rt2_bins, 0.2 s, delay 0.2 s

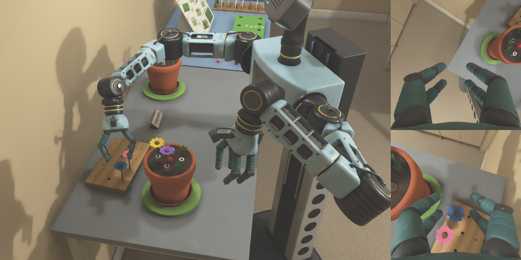R 588 -71 157, 10 57 -82, 98 -18 0, 52, tips 19 -35 131, 19 34 131, -19 35 131, -19 -34 131. L 360 273 330, 26 -1 -96, 0 -100 0, 35, tips 19 26 131, 19 -26 131, -19 -26 131, -19 26 131. Base. Camera 686 914 1038, -27 -73 -63, -94 34 0

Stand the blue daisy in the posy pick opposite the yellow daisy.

0 128 128 121 129 128 129 130 128 128 128 128 128 128 128 128 128 128 128 128 128 128 128 128 128 128 173 128 128 128 128 128 128 128 128 128 128 128 128 128 128 128
